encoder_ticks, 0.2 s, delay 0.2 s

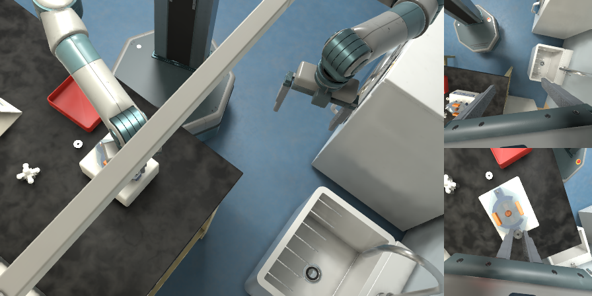R joints 86 -11 -94 45 -91 85 -161, 707 132 133, 0 0 -100, -60 80 0, 24. L joints 113 74 -95 107 -79 104 -146, 504 488 335, 0 0 -100, 0 100 0, 128. Torso joints 759. Camera 1070 331 1282, -40 0 -92, -30 94 13
3028,1928,982,2558,1014,3012,211,24,3331,2889,965,3267,1146,3228,389,128,759

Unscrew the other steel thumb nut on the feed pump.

3028,1927,981,2556,1016,3013,155,14,3331,2889,965,3267,1146,3228,389,128,759
